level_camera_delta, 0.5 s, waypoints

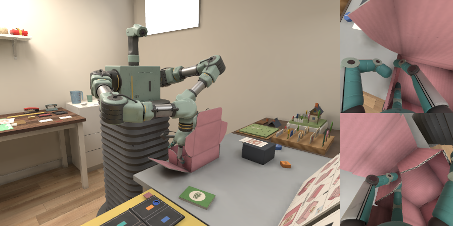R 61 402 813, -3 100 8, 48 -5 88, 68, tips 0 -5 143, 96 55 128, -6 8 144. L 218 350 939, 64 74 -23, -14 -18 -97, 51, tips 0 1 147, 17 -9 108, -71 -36 148. Base. Camera 1236, 0 22 97, 100 -1 0

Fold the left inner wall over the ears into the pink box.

R500501498501499501488t500504498i503503497m505491496 L500500502499498497499t500500501i500500500m503498501 B500500500
